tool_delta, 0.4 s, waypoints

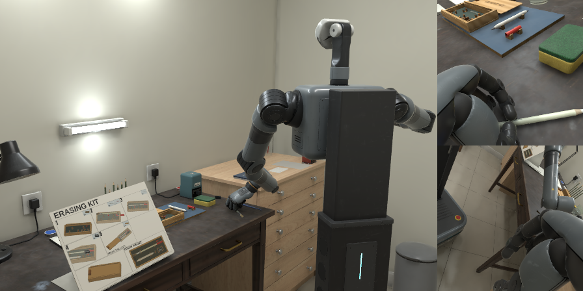R 681 464 2035, -1 100 0, -87 -1 -50, 16, tips 17 23 124, 26 69 125, 6 44 75, -13 40 67. L 77 694 2000, -16 91 39, 87 -6 50, 0, tips 17 -36 108, 24 -52 110, 6 -44 66, -13 -41 58. Base. Camera 696, 0 19 98, 100 0 0

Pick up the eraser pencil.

R500500500500500500501t500500500i500501500m500500500r500500500 L525514440490499510501t503486492i499514489m500499496r500499498 B500500500
